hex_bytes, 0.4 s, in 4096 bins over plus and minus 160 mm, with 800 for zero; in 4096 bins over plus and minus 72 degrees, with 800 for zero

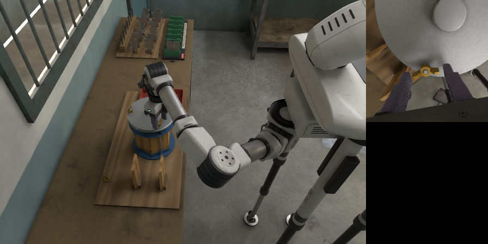R -80 776 729, 0 100 -1, 50 0 87, 50. Camera 1829, 1 73 68, 100 -1 0

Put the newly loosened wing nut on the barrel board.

82A7FB8148008008008C1
